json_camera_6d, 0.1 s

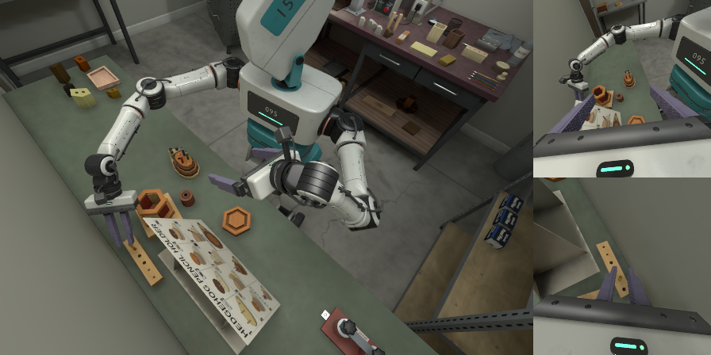R -454 205 813, 4 92 39, -98 11 -15, 25. L -76 -30 635, -63 -15 76, 71 -50 49, 128. Base. Camera 1789, 7 -54 -84
{"right": {"position": [-0.454, 0.205, 0.813], "rotation": [0.178, 0.376, -0.909, -0.983, 0.105, -0.149], "gripper": 0.025}, "left": {"position": [-0.076, -0.030, 0.635], "rotation": [-0.305, -0.853, -0.424, 0.712, -0.500, 0.493], "gripper": 0.128}, "base": [0.000, 0.000, 0.000]}

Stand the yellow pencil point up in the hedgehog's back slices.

{"right": {"position": [-0.456, 0.216, 0.832], "rotation": [0.178, 0.381, -0.907, -0.983, 0.107, -0.148], "gripper": 0.025}, "left": {"position": [-0.076, -0.030, 0.635], "rotation": [-0.305, -0.853, -0.424, 0.712, -0.500, 0.493], "gripper": 0.128}, "base": [0.000, 0.000, 0.000]}
